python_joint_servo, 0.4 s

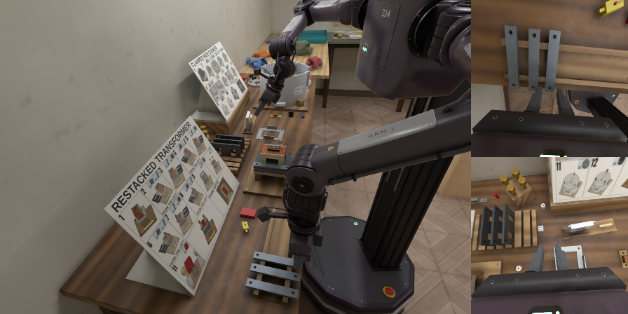R joints 81 65 -104 126 -62 -45 -21, 442 -256 144, 48 -13 -87, -27 -96 0, 22. L joints 88 71 -123 101 -55 -7 -78, 391 385 47, 0 0 -100, -28 -96 0, 28. Torso joints 787. Base. Camera 514 775 629, 3 -82 -57, -100 0 -6
right.servo_j([1.410, 1.134, -1.822, 2.200, -1.090, -0.788, -0.368])
right.gripper.move(0.022)
left.servo_j([1.543, 1.237, -2.154, 1.760, -0.968, -0.115, -1.367])
left.gripper.move(0.028)
torso.move(0.787)
base.move(0.000, 0.000, 0.000)

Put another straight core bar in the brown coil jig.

right.servo_j([1.409, 1.134, -1.823, 2.201, -1.089, -0.789, -0.368])
left.servo_j([1.503, 1.212, -2.160, 1.730, -0.923, -0.118, -1.373])
